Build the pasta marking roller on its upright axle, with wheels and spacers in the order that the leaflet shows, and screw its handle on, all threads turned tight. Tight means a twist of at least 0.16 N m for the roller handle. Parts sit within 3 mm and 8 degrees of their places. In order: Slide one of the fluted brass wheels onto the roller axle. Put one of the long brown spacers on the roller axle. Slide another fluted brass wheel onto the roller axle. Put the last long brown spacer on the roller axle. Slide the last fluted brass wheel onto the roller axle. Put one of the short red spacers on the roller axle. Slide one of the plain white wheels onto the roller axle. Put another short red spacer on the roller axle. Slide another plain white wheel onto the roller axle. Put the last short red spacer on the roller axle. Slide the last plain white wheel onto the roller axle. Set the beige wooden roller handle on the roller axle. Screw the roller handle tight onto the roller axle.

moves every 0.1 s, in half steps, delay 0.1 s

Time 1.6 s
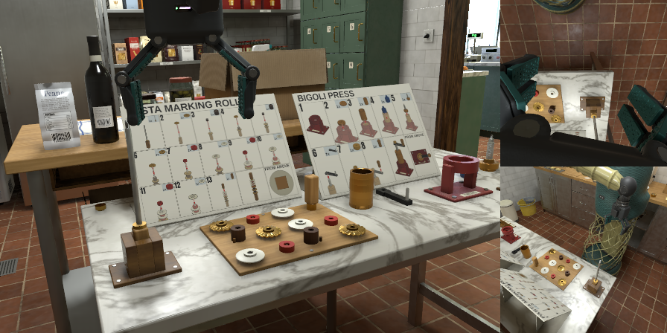C515 R481516369500600500401500489112e591436412

hold
R505500507497510501500
R514500518493526501500
R525500532487544500500
R534502541481560502500
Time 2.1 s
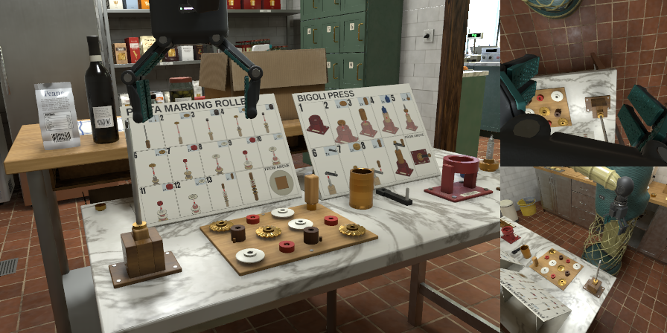C515 R483516371499600496400499502112e594437413

R538504547480568504500
R539504549481570507500
R537506549481568511500
R535506548483568512500
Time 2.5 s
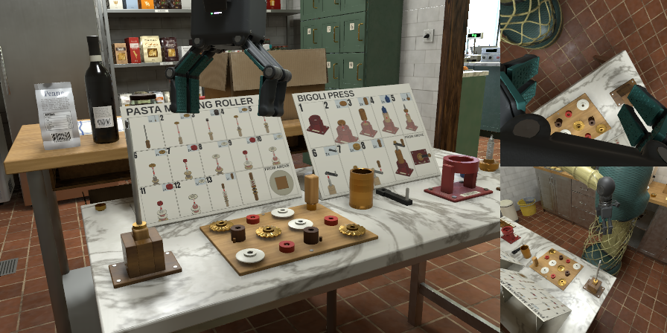C515 R491517382490598485414499552112e609439418

R537508549484570515500
R537508549488570516500
R537508549490568517500
R536508550491568520500
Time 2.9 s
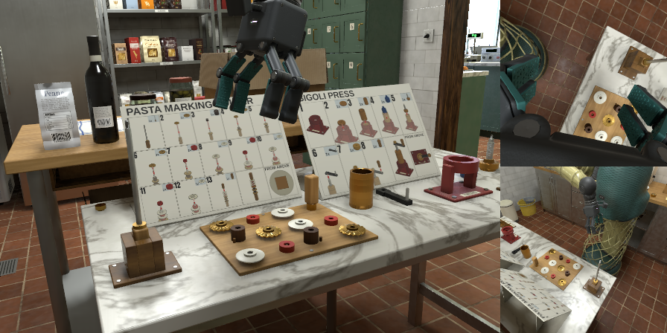C515 R499519392470594485453500588112e630439420

R534510549495568520500
R535510548498568519500
R532510544499564520500
R531510541503558517500e529452472
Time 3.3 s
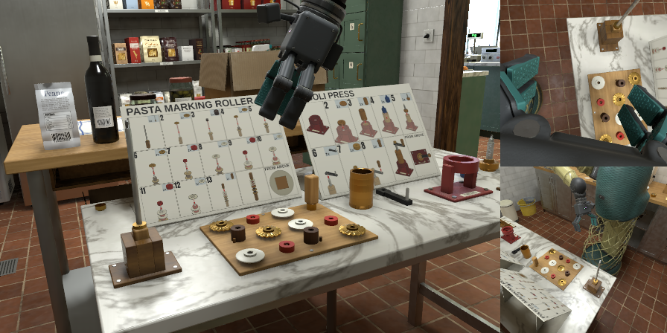C515 R506521403452588501503500600112e646432416

R530512539504554515500e533502496
R529514541506558516500e543568525
R533514547508562515500e535580530
R536516550513566515500e513554519
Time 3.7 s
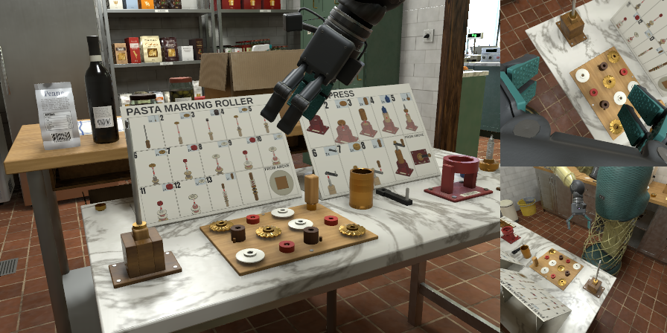C515 R513524412448581526545501589112e654434415

R533514547515568514500e490524513
R527510537514560513500e472508509
R523508531512546508500
R515508520507528503500
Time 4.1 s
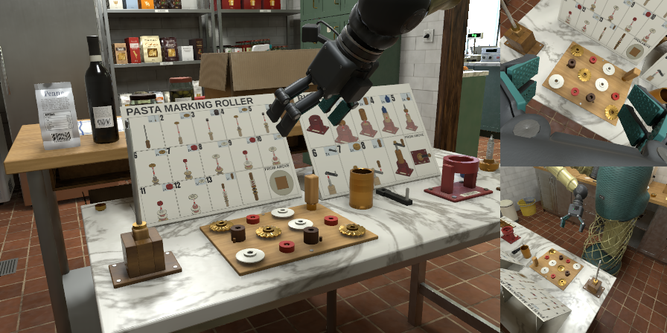C515 R520526422458572555580501560112e654441418

R505502507
R500500500503502499500
hold
R500502500501500498460
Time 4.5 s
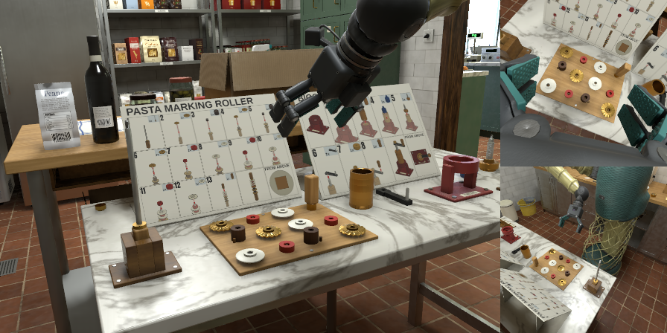C515 R522527424462570560585501553112e652442419

R489510510501500498460
R474520523500500500460
R456534537500500500466
R445544547
